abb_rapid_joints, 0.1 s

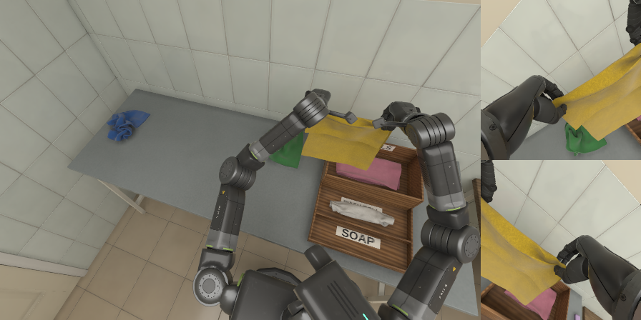R joints 105 24 -50 72 53 -90 29, 642 -160 402, 28 4 -96, 95 10 28, 5, tips 16 39 123, 21 59 126, 4 58 125, -13 53 122, -27 55 109. L joints 104 9 -48 67 41 -94 36, 639 50 403, 28 -3 -96, -96 7 -28, 4, tips 16 -42 121, 21 -60 125, 4 -62 125, -13 -57 122, -27 -59 109. Torso joints 255. Base. Camera 28 82 1010, 49 23 -84, 33 -94 -7
T_ROB_R: MoveAbsJ [104.7,24.2,-50.4,71.8,52.5,-89.7,29.5], vmax, fine, tool0;
T_ROB_R: g_MoveTo 4.6;
T_ROB_R: Set_thumb [16.5,38.9,123.1];
T_ROB_R: Set_index [21.0,59.1,125.7];
T_ROB_R: Set_middle [4.3,58.0,124.9];
T_ROB_R: Set_ring [-12.9,53.3,121.8];
T_ROB_R: Set_little [-27.5,54.6,109.4];
T_ROB_L: MoveAbsJ [104.5,8.6,-47.7,66.7,41.0,-93.9,36.2], vmax, fine, tool0;
T_ROB_L: g_MoveTo 3.6;
T_ROB_L: Set_thumb [15.9,-42.2,121.4];
T_ROB_L: Set_index [20.6,-60.1,124.7];
T_ROB_L: Set_middle [4.3,-61.5,124.7];
T_ROB_L: Set_ring [-12.6,-57.0,121.9];
T_ROB_L: Set_little [-27.3,-59.3,109.3];
Set_torso [254.7];
Set_base [0.0,0.0,0.0];

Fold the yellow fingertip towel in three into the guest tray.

T_ROB_R: MoveAbsJ [104.7,24.2,-50.4,71.8,52.4,-89.7,29.5], vmax, fine, tool0;
T_ROB_R: g_MoveTo 0.0;
T_ROB_R: Set_thumb [16.7,52.2,118.2];
T_ROB_R: Set_index [20.4,49.4,122.1];
T_ROB_R: Set_middle [3.8,54.7,123.6];
T_ROB_R: Set_ring [-12.6,52.6,121.9];
T_ROB_R: Set_little [-27.3,55.4,109.4];
T_ROB_L: MoveAbsJ [104.5,8.7,-47.7,66.8,41.0,-94.0,36.2], vmax, fine, tool0;
T_ROB_L: g_MoveTo 0.0;
T_ROB_L: Set_thumb [16.3,-49.6,118.5];
T_ROB_L: Set_index [20.3,-53.0,122.3];
T_ROB_L: Set_middle [4.4,-58.3,123.3];
T_ROB_L: Set_ring [-12.6,-56.9,121.9];
T_ROB_L: Set_little [-27.1,-60.1,109.3];
Set_base [4.5,-41.7,0.1];
